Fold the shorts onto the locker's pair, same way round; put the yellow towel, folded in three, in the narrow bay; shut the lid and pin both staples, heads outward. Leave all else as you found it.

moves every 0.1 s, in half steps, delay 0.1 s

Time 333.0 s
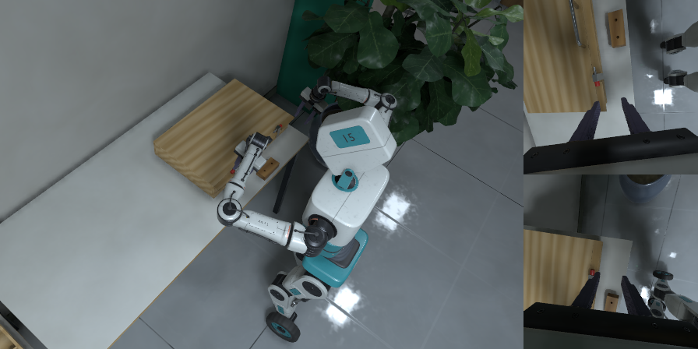C554 R597877604483598512578521441050e682826589 L525877516482597514578522442050e512827438

L509494485
L505496491
hold
hold
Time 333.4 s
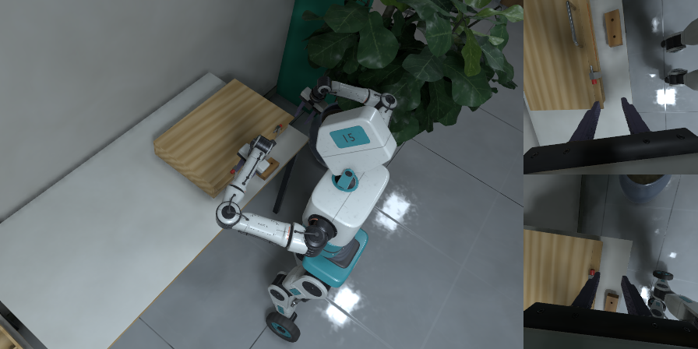C554 R597877604483598512578521441050e682826589 L527875513481597515577524441050e511827436

hold
hold
hold
hold
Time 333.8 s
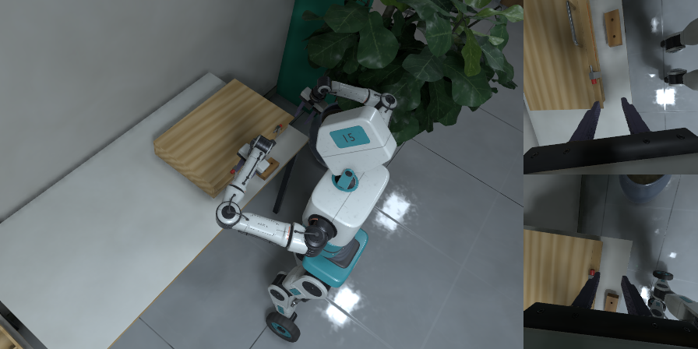C554 R597877604483598512578521441050e682826589 L527875513481597515577524441050e511827436

hold
hold
hold
hold
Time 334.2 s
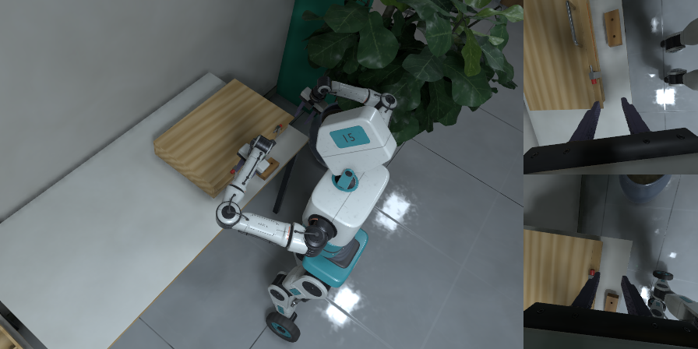C554 R597877604483598512578521441050e682826589 L527875513481597515577524441050e511827436

done
